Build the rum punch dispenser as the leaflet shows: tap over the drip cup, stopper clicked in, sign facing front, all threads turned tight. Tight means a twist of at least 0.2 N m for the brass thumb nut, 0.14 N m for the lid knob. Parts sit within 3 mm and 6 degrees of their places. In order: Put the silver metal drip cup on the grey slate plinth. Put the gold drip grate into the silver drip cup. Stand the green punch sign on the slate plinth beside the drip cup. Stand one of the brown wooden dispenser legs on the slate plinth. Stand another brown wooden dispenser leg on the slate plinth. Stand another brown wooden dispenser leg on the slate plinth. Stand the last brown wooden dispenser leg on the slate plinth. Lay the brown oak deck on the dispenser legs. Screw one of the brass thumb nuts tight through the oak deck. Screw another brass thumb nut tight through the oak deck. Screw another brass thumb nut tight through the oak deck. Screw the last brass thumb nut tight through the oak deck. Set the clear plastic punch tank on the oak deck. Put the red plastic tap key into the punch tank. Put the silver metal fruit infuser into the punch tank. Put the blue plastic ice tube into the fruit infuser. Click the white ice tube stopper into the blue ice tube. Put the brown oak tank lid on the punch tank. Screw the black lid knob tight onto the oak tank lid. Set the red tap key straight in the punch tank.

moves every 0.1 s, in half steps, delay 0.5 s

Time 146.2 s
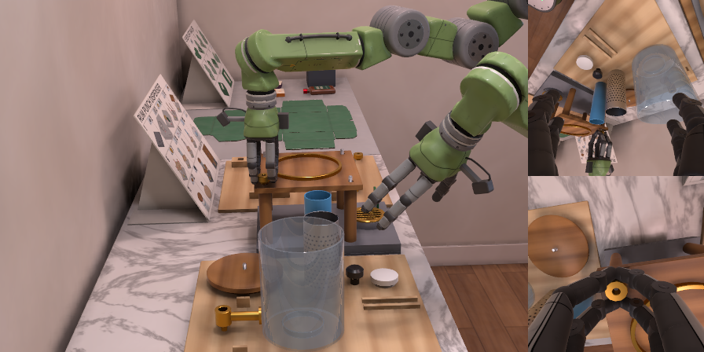C520 R495629602500600500507500600000t519494645i518505646m482505645r482498643e568562631 L553611524460582540429500429126t518574646i518426647m482426647r482574646e634589544

R504500502500382500500r500501500
R504498502500382500500
R504498504500382500500
R504498504500382500500
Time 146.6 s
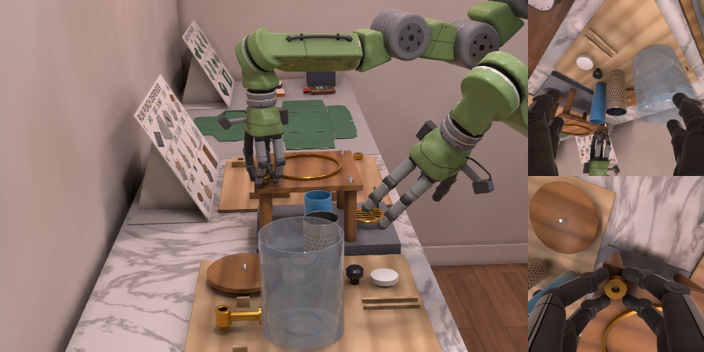C520 R495628602500600500446500584016t518484647i518517646m482517647r482483646e568565631 L553611524460582540429500429126t518574646i518426647m482426647r482574646e634589544

R504500502500382500500
R502500502500382500500
R502498504500382500500
R502498502500382500500
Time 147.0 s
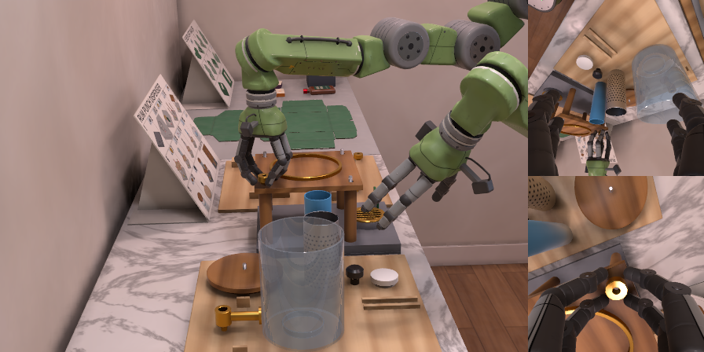C520 R495628602500600500401500513017t518484647i518517647m482517646r482483647e568569631 L553612524460582540429500429126t518574646i518426647m482426647r482574646e634590544

R504498502500382500500
R504498502500382500500
R504498504500382500500
R504498502500382500500
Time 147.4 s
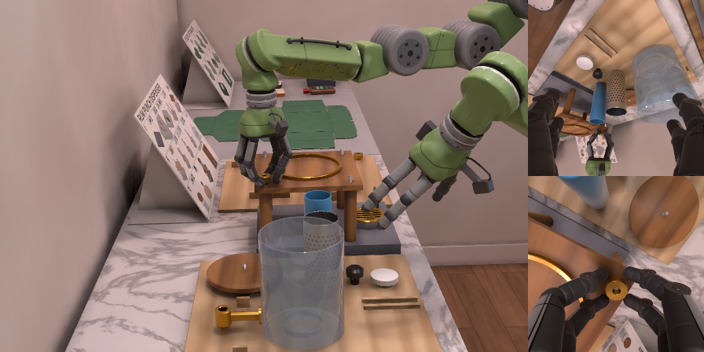C520 R495628603500600500427500432017t518484647i518517647m482517646r482483647e567572631 L553612524460582540429500429126t518574646i518426647m482426647r482574646e634590544

R504498504500382500500
R502498502500382500500
R502498502500382500500
R504498502498382502500
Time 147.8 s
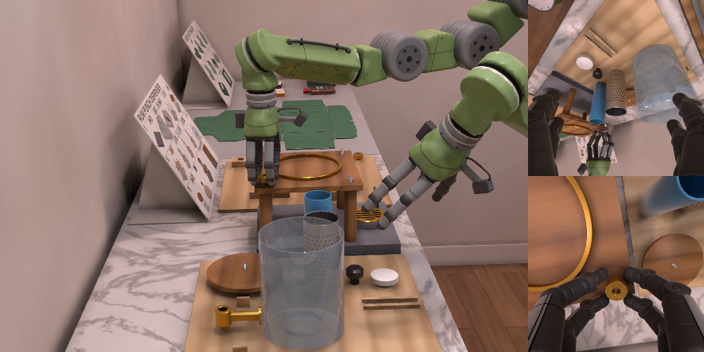C520 R495628603500600500516500401017t518484647i518517647m482517646r482483647e567575631 L553612524460582540429500429126t518574646i518426647m482426647r482574646e634590544

R504498504498382502500
R504498504500382500500
R502496502500382500500
R504498502500382500500
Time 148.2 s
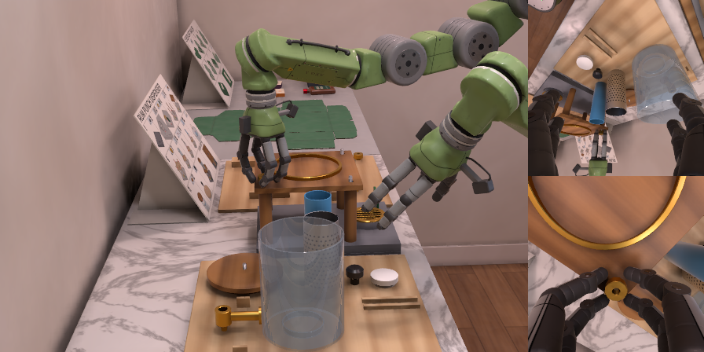C520 R495628602500600500586500449017t518484647i518517647m482517646r482483647e567577631 L553612524460582540429500429126t518574646i518426647m482426647r482574646e634590544

R504500502500394502500
R504498502500414502500
R504498502500444500500
R502498502500474500500
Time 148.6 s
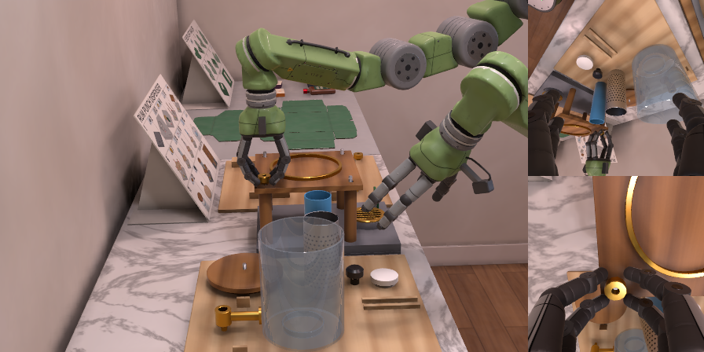C520 R495628602500600500597500524017t518484647i518517647m482517646r482483647e566579631 L553611524460582540429500429126t518574646i518426647m482426647r482574646e634589544

hold
R504498504
hold
hold
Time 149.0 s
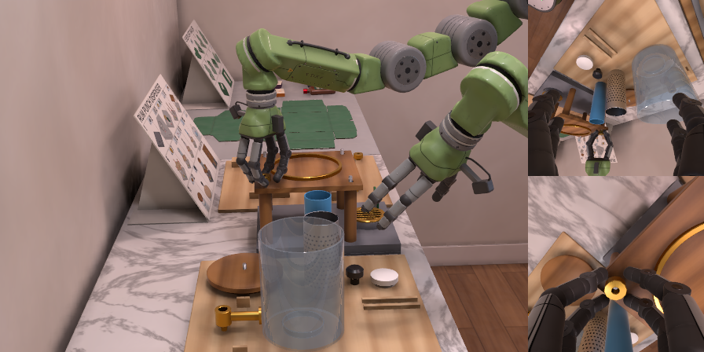C520 R495628602500600500564500577017t518484647i518517647m482517646r482483647e566580631 L553612524460582540429500429126t518574646i518426647m482426647r482574646e634590544

Rt500505500i500494500m500496500r500505500
R504498502500502500500
R504498502500504500500t500505500i500494500m500496500r500505500
Rt500505500i500494500m500495500r500505500
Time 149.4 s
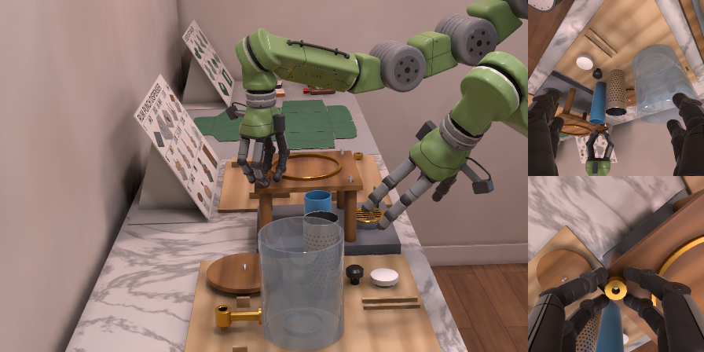C520 R495628603500600500562500579017t518484647i518517647m482517646r482483647e566580631 L553612524460582540429500429126t518574646i518426647m482426647r482574646e634590544

R504498504500502500500t500505500i500494500r500505500
R504498504500504500500t500505500i500494500m500495500r500505500
R502498502500508500500t500505500m500495500r500505500
R502500502500514500500m500495500r500504500
R504498502498530500500t500506497i500490496m500493497r500508497
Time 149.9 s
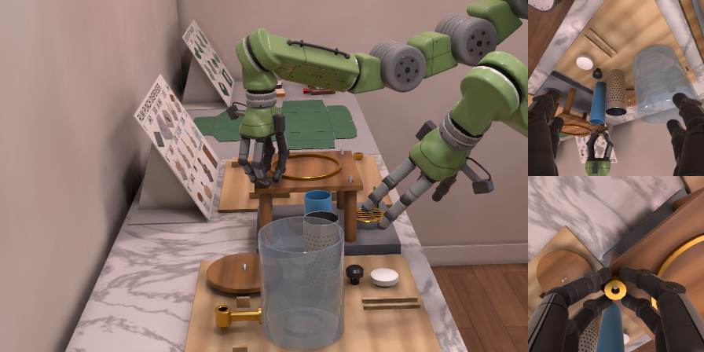C520 R495628602500600500563500578006t518489647i518511647m482513646r482488647e566580631 L553612524460582540429500429126t518574646i518426647m482426647r482574646e634590544

R504498504498550500500t500515492i500478488m500481490r500520489
R504498504500580500500t500522488i500470481m500472483r500529482
R504498502500604500500t500525485i500464476m500467479r500533478
R504498502500614500500t500526484i500463474m500466477r500534476
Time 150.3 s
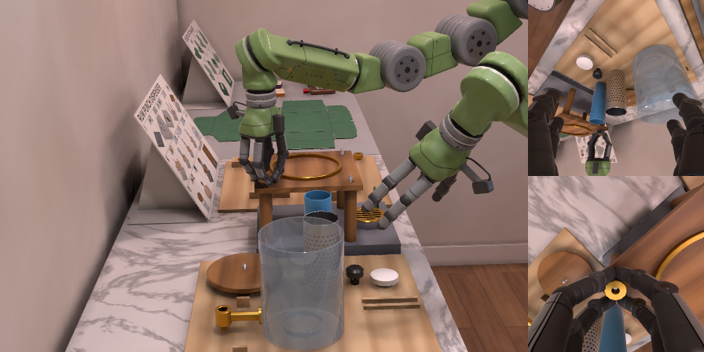C520 R495628602500600500568500574000t519494648i518507648m482508647r482493647e566579631 L553612524460582540429500429126t518574646i518426647m482426647r482574646e634589544

R504496504500616500500t500528482i500461471m500465475r500534475
R504496504500618500500t499526483i500465474m500466476r500533476
R504496504500616500500
R504496502500616500500e498488500
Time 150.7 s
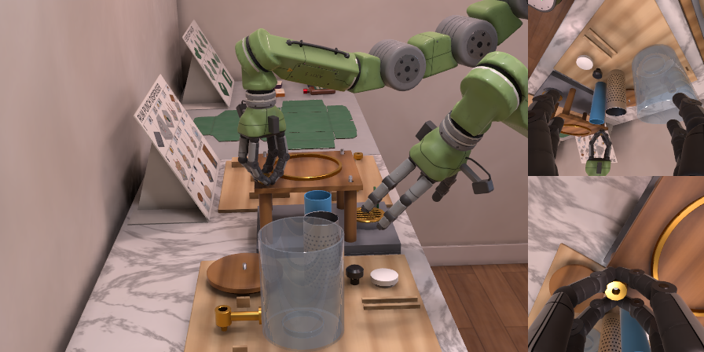C520 R495628602500600500593500537000t519495647i518505647m482505645r482498645e567579631 L553612524460582540429500429126t518574646i518426647m482426647r482574646e634590544

R504496502500616500500i500463473
R504496502500618500500t499527482m500465475r500534475
R504496504500618500500i500463472
R504496502498616500500i500464473r500533475
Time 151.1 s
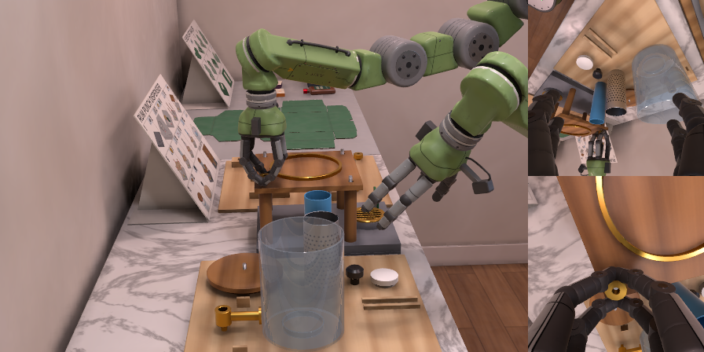C520 R495628603500600500588500453000t519496646i518504646m482505645r482498645e567576631 L553612524460582540429500429126t518574646i518426647m482426647r482574646e634589544

R504496504498616500500e496482500
R504496504500616500500
R502496502500616500500
R504496502500618500500t499526483e498490500
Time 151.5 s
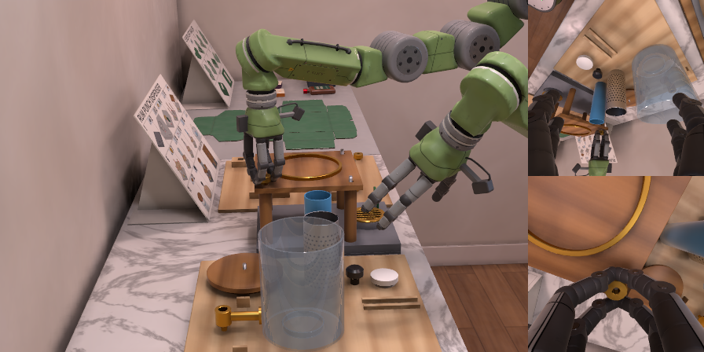C520 R495628602500600500522501402000t519496646i518504646m482505646r482498645e567573631 L553612524460582540429500429126t518574646i518426647m482426647r482574646e634590544

R504496502498618500500e496502500
R504496502498616500500m500464474e498500500
R504496502500616500500i500462472e496494500
R504496504500616500500i500462472e496496498
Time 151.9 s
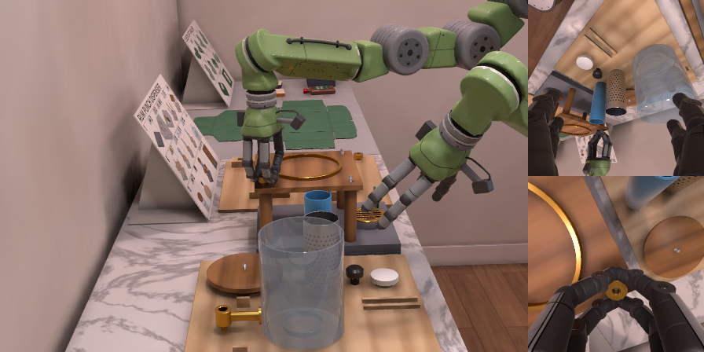C520 R495628603500600500440500420000t519496646i518504646m482505646r482498645e568569631 L553612524460582540429500429126t518574646i518426647m482426647r482574646e634589544

R504496502500618500500
R502496502500618500500
R502496502500616500500
R504496504500616500500r500532476
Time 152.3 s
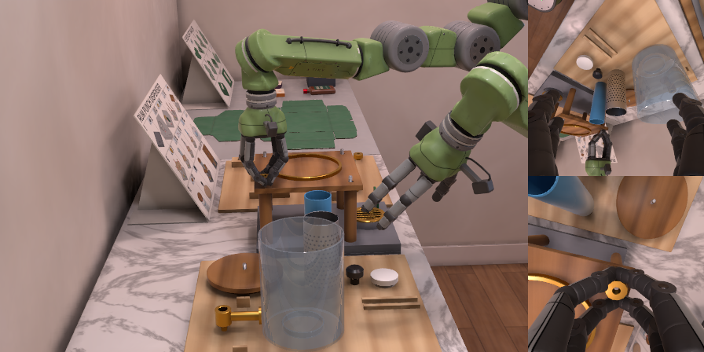C520 R495628602500600500400500504000t519496646i518505647m482506646r482499644e568569631 L553611524460582540429500429126t518574646i518426647m482426647r482574646e634589544

R504496504500614500500i500463472
R504496504500596500500i500461471
R504496504500572502500i500462472
R504496504500540502500
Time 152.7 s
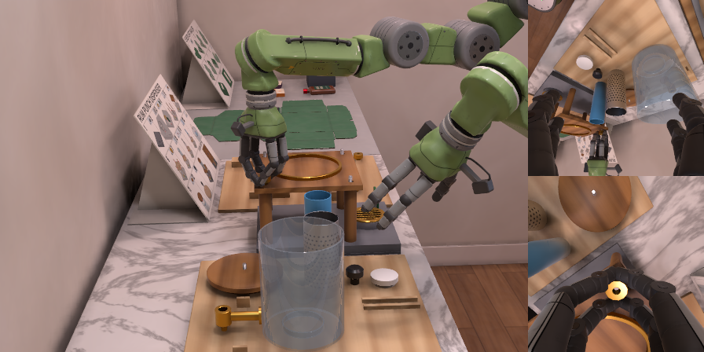C520 R495628602500600500431500572000t519496646i518504646m482506646r482499644e567565631 L553612524460582540429500429126t518574646i518426647m482426647r482574646e634590544

R504496502500514500500i500461471
hold
Ri500463473r500530478
Rt499526483m500464474
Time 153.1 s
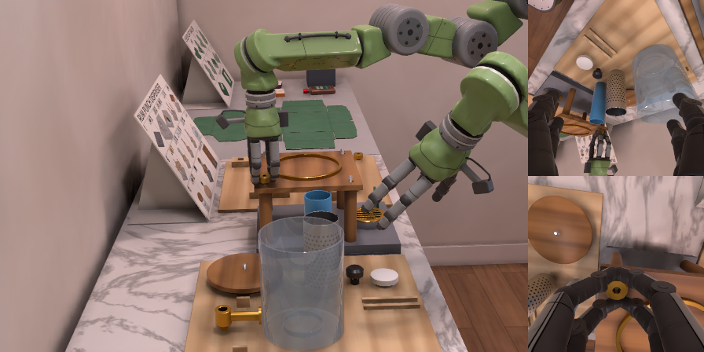C520 R495628602500600500499500600000t519496646i518504647m482506647r482500644e568561631 L553612524460582540429500429126t518574646i518426647m482426647r482574646e634590544

R504496504500496500500t499517489i500474482m500473482r500521486
R504496504500490500500t499501497i500495494m500493494r500501498
R504496504498472500500t499489500i500510499m500508499r500485502
R504496504498450502500t499488501i500513501m500510501r500484503
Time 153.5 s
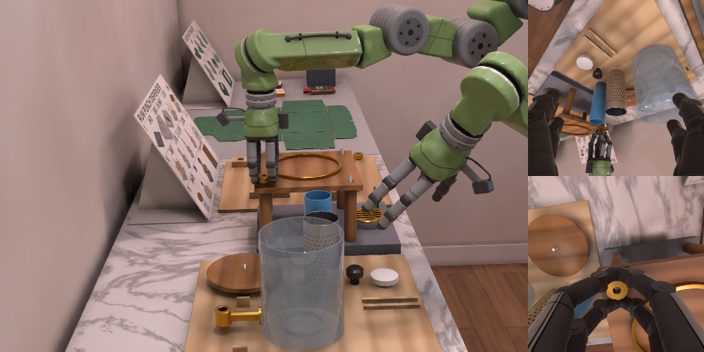C520 R495628602500600500511500599000t519496646i518504647m482507647r482500644e567561631 L553612524460582540429500429126t518574646i518426647m482426647r482574646e634590544

R504496502500420502500t499488502i500514503m500512503r500484504
R504500502500396500500t500495501r500490502
R504500502500384500500t500499500i500502500m500502500r500497500
R502500502500382500500
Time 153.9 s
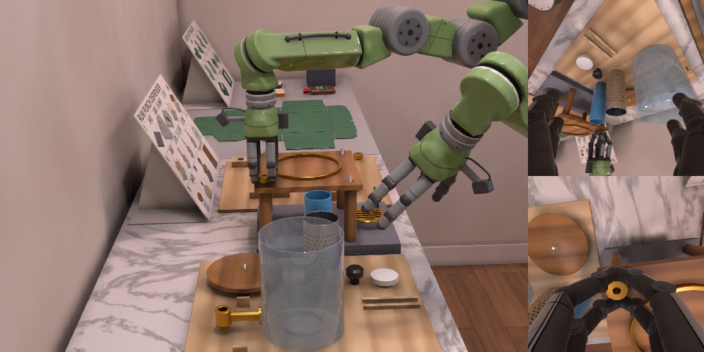C520 R495628602500600500505500600000t519495645i518504645m482506645r482499643e567561631 L553612524460582540429500429126t518574646i518426647m482426647r482574646e634590544

R504500502500382500500r500501500
R504496504500384500500r500501500
R504498504500384500500
R502498502500382502500
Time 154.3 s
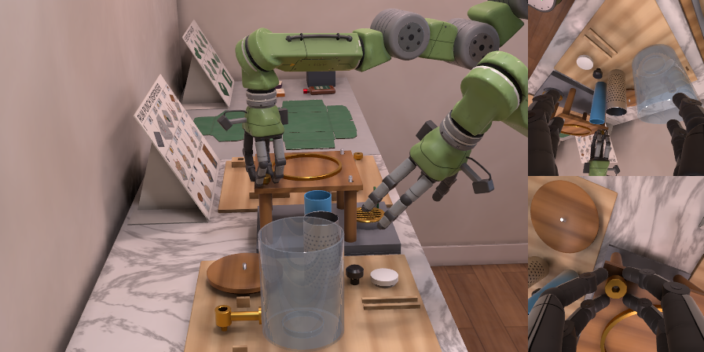C520 R495628602500600500444500583018t518483647i518517647m482517647r482482647e568565631 L553611524460582540429500429126t518574646i518426647m482426647r482574646e634590544

R504500502500382500500
R504500502500382500500
R502498504500382500500
R504498504500384500500
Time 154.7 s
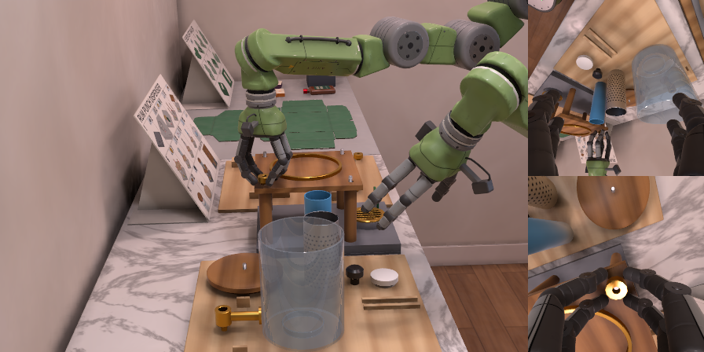C520 R495628603500600500401500511017t518483646i518516646m482516647r482483647e568569631 L553612524460582540429500429126t518574646i518426647m482426647r482574646e634590544

R504498502500384500500
R504498502500382500500
R502498502500382500500
R502498504500382500500
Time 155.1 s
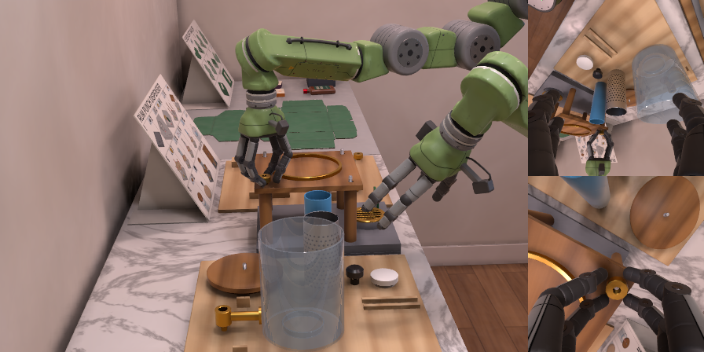C520 R495628602500600500428500430017t518483646i518516646m482516647r482483646e567573631 L553612524460582540429500429126t518574646i518426647m482426647r482574646e634590544

R504498504500382500500
R504498502500384500500
R504498502500384500500
R502498502498382502500
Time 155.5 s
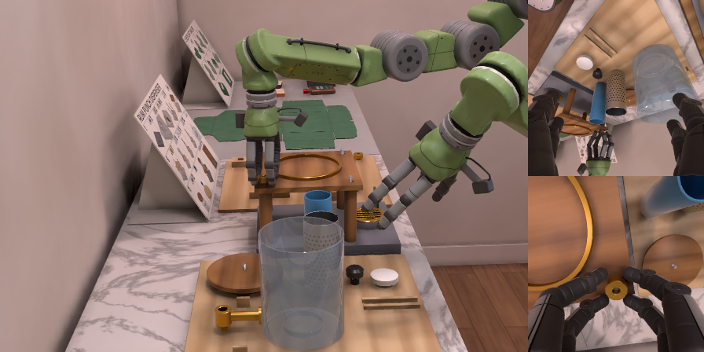C520 R495628602500600500507500400017t518483646i518516646m482516647r482483646e567575631 L553612524460582540429500429126t518574646i518426647m482426647r482574646e634590544

R502498502498382502500
R504498502500382500500
R504498502500382500500
R504498504500386500500
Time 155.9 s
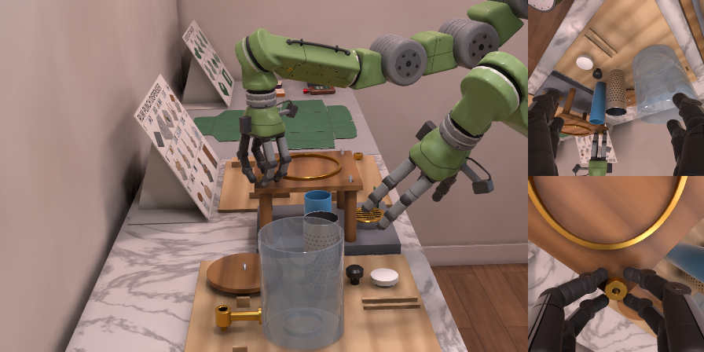C520 R495628603500600500581500441017t518483646i518516646m482516647r482483646e567577631 L553612524460582540429500429126t518574646i518426647m482426647r482574646e634590544

R504498504500404502500
R504498502500428502500
R504500502500460500500
R502498502500486500500
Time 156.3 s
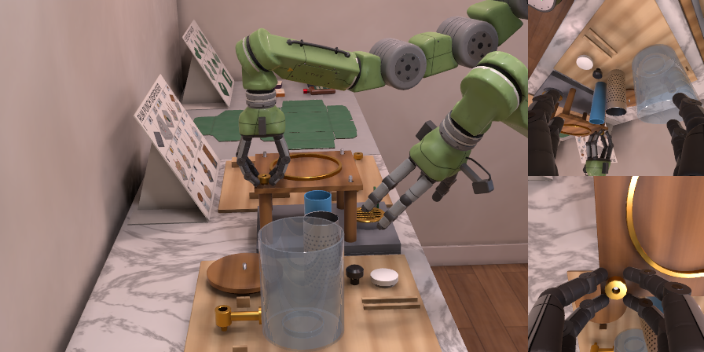C520 R495628602500600500597500524017t518483646i518516646m482516647r482483646e566579631 L553611524460582540429500429126t518574646i518426647m482426647r482574646e634590544

hold
hold
hold
R504498504
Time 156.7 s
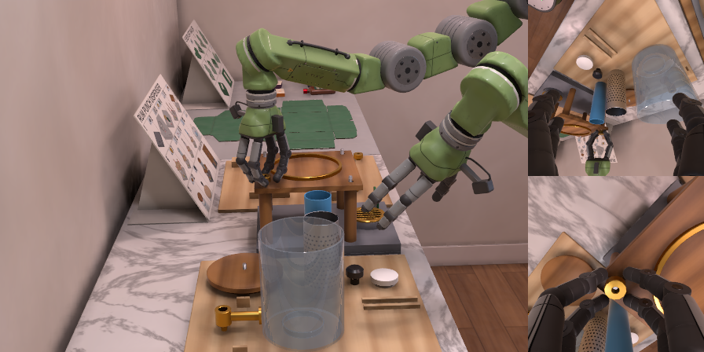C520 R495628602500600500562500578017t518483646i518516646m482516647r482483646e566580631 L553611524460582540429500429126t518574646i518426647m482426647r482574646e634590544

Rt500504500i500496500m500495500r500505500
R504498504500502500500
Rt500504500i500496500m500495500r500505500
R504498502500502500500t500504500i500495500m500495500r500505500
Rt500504500m500495500r500505500
R504498502500504500500t500504500i500495500m500495500r500505500
R504498502500506500500t500504500i500495500m500495500r500505500
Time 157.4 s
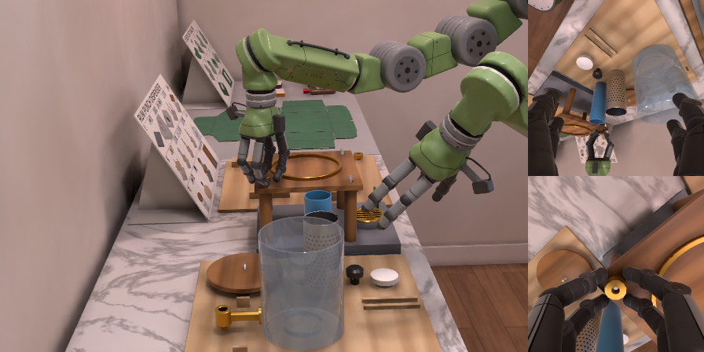C520 R495628603500600500562500579013t518485646i518515646m482514647r482485647e566580631 L553612524460582540429500429126t518574646i518426647m482426647r482574646e634590544

R502498502498510500500t500505500i500495500m500496500r500504500
R502498504498522500500t500501499i500498499m500498499r500502499
R504498504500540500500t500509496i500486494m500485493r500514493
R504498502500566500500t500517491i500476487m500474486r500525486
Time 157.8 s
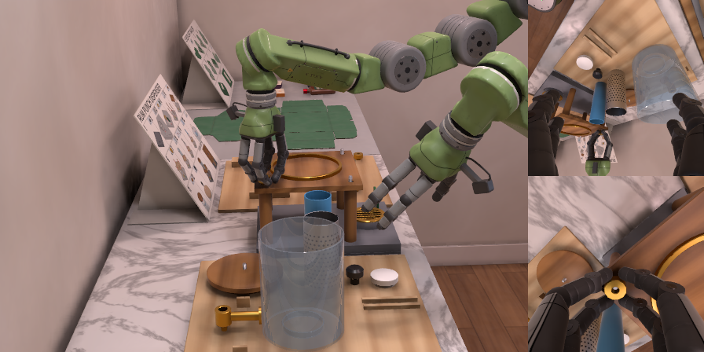C520 R495628602500600500564500577003t518491646i518509646m482508647r482492647e566580631 L553612524460582540429500429126t518574646i518426647m482426647r482574646e634590544

R504498502500592500500t500521489i500472483m500470481r500529482
R504496502500610500500t500521488i500472482m500469480r500530481
R504496504500616500500t500523486i500469479m500466477r500533478
R504496502500616500500t500525484i500466476m500463474r500535475
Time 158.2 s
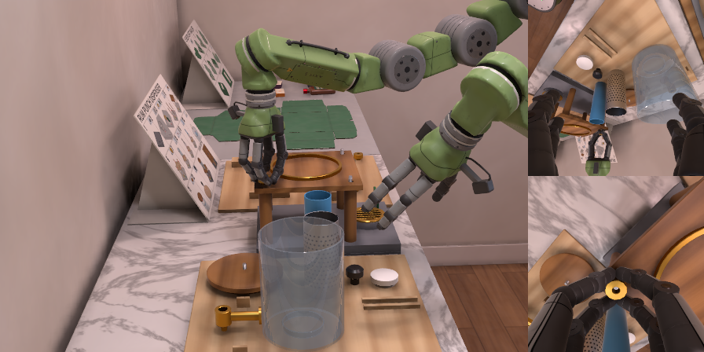C520 R495628603500600500576500565000t518493646i518506646m482506647r482494647e566580631 L553612524460582540429500429126t518574646i518426647m482426647r482574646e634590544

R504496504500616500500t500525484i500467476m500463473r500535475
R504496504500618500500
R504496504500618500500r500534475e496486500
R502496502500616500500t499525484
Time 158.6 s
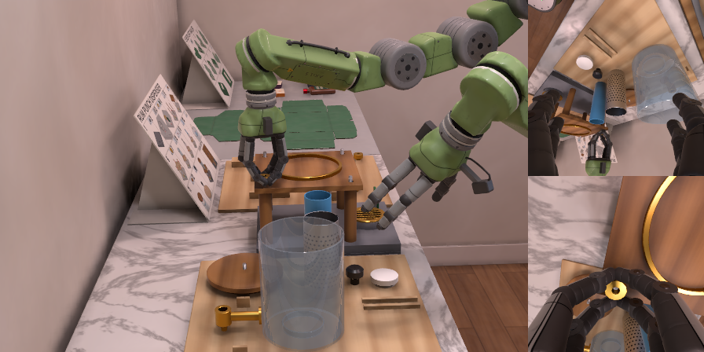C520 R495628602500600500600500506000t519495645i518503645m482504646r482497645e567578631 L553612524460582540429500429126t518574646i518426647m482426647r482574646e634590544

R504496502500616500500
R504496504500616500500
R504496504498616500500
R504496504498618500500e496484500
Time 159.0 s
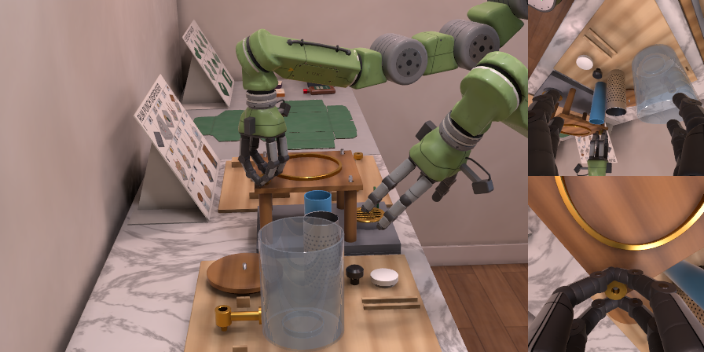C520 R495628602500600500569500428000t519495646i518502645m482505646r482498645e567575631 L553612524460582540429500429126t518574646i518426647m482426647r482574646e634590544

R504496502500618500500
R504496502500616500500m500461471
R504496502500616500500
R504496504498616500500
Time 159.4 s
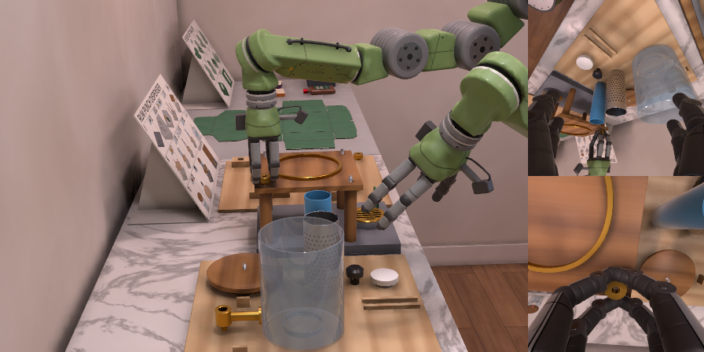C520 R495628602500600500490500400000t519495646i518502645m482505647r482498645e568571631 L553612524460582540429500429126t518574646i518426647m482426647r482574646e634590544

R504496504498616500500
R504496504500618500500
R504496502500618500500
R504496502500616500500
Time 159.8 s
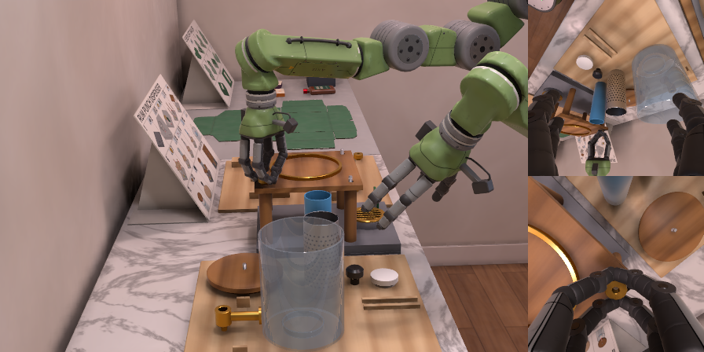C520 R495628602500600500418500443000t519495646i518502645m482506647r482499644e568567631 L553612524460582540429500429126t518574646i518426647m482426647r482574646e634590544

R504496502500616500500
R504496502500616500500
R504496502498616500500
R504496504498606500500
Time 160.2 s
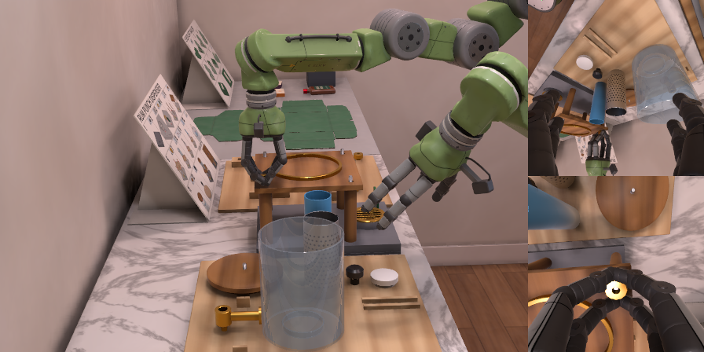C520 R495628603500600500404500526000t519495646i518502645m482507648r482499644e568561631 L553612524460582540429500429126t518574646i518426647m482426647r482574646e634590544

R504496504500586500500
R504496504500556500500
R504496502500526500500t499525485i500471480m500462473r500529480
Rt499520489i500477486m500468480r500523486
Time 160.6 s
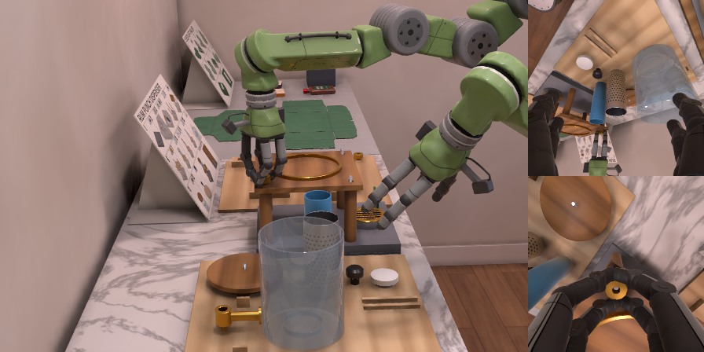C520 R495628602500600500457500590000t519494646i518501644m482507648r482500644e568561631 L553612524460582540429500429126t518574646i518426647m482426647r482574646e634590544

hold
hold
R504496504500496500500t500517490i500480488m500472483r500519488
R504496504500490500500t500507495i500493495m500486491r500506496
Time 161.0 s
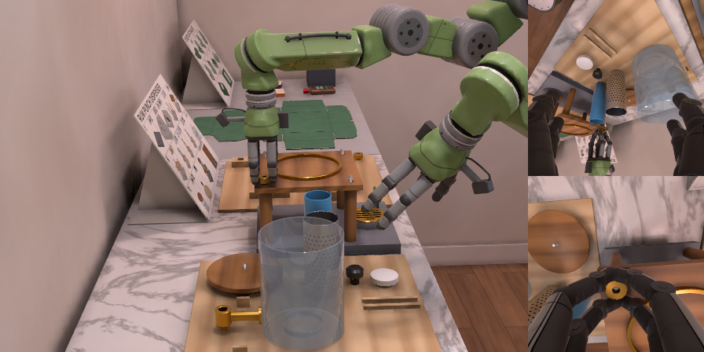C520 R495628602500600500511500599000t519493647i518502644m482508648r482500644e568561631 L553612524460582540429500429126t518574646i518426647m482426647r482574646e634590544

R504496502500472502500t500495499i500509501m500503497r500490501
R504496502500450502500t499490500i500515502m500510499r500484502
R504496502500420500500t499489502i500516503r500485503
R504498504500396500500i500513502m500510501r500487502
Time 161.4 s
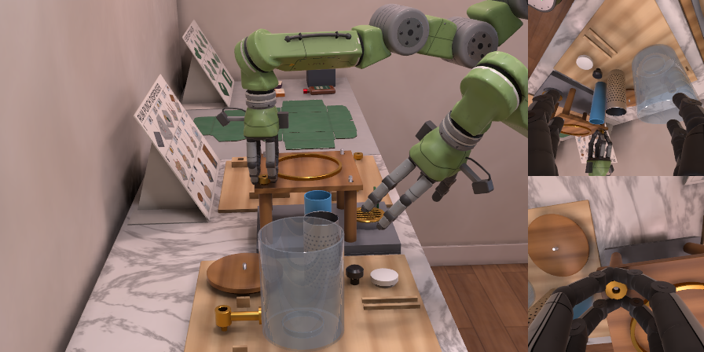C520 R495628602500600500510500600000t519493647i518501644m482507648r482500644e568561631 L553612524460582540429500429126t518574646i518426647m482426647r482574646e634590544

R504500504500384500500i500505501m500504500r500495501
R502500502500382500500i500501500m500501500r500499500
R502500502500384500500i500498500r500501500
R504498502500382500500
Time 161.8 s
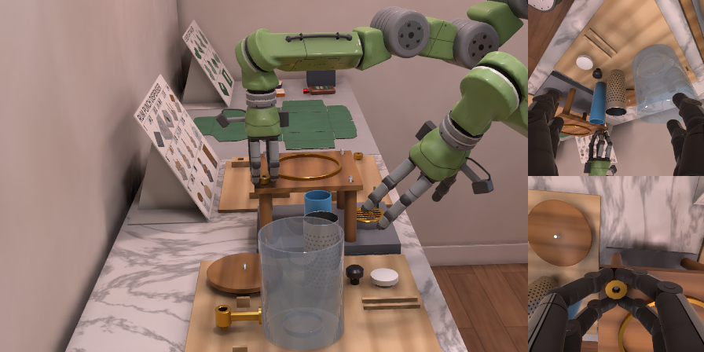C520 R495628602500600500473500596012t518485646i518513646m482513646r482487646e568563631 L553611524460582540429500429126t518574646i518426647m482426647r482574646e634589544

R504498502500382500500t500501499
R504498504500382500500
R504498504500382500500
R504500502498384500500
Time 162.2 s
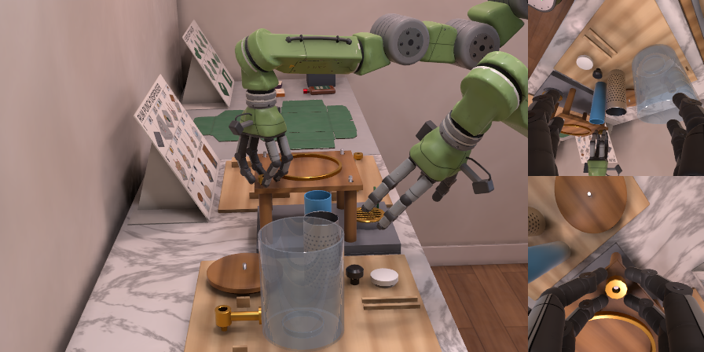C520 R495628602500600500405500532018t518483647i518517647m482517646r482483646e568567631 L553612524460582540429500429126t518574646i518426647m482426647r482574646e634590544

R502498502500384500500
R502500504500382500500
R502498502500382500500
R504498502500382500500
